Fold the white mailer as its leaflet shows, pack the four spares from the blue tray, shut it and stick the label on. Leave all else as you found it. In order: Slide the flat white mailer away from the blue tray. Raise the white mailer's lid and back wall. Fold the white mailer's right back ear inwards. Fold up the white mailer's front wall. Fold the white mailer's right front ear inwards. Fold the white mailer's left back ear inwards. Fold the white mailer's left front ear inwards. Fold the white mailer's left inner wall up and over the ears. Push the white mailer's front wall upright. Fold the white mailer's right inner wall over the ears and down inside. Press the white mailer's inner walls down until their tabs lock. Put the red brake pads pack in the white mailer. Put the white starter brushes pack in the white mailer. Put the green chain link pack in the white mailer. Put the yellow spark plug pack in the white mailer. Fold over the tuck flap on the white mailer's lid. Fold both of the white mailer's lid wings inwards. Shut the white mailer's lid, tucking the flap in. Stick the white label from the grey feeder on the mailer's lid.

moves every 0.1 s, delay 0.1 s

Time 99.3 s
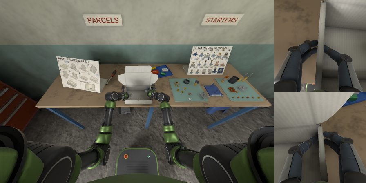C553 R524678391500556583600500500017t500483645i512517646m488517647e547660259 L466682376499580560600501500007t500511643i512487646m488487646e439660259 E500553

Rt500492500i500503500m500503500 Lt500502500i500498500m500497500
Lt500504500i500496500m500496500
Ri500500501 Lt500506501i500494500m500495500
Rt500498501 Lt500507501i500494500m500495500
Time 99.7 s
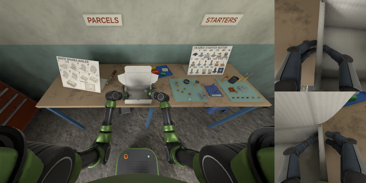C553 R525678392501556583600500499029t500475645i512522646m488521646e547660260 L466682377499580560600502499013t500514643i512484646m488483646e439660260 E500553

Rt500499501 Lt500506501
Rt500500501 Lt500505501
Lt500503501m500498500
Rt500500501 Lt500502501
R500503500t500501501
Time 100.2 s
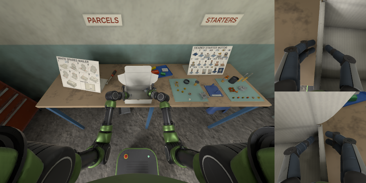C553 R524678392501556583600500499029t500476645i512522647m488521646e547660260 L466682377499580560600502500026t500522645i512479646m488479646e439660260 E500553

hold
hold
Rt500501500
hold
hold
